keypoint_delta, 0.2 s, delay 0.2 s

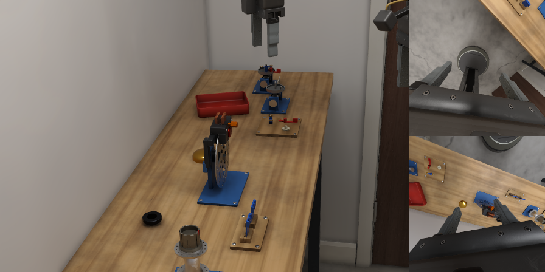R 107 408 1310, 0 100 0, 31 0 -95, 75. L 332 390 954, 0 100 0, -19 0 98, 110. Camera 719, -2 43 90, 100 6 0

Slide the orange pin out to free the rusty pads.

R479516478485501437517501564 L500500500
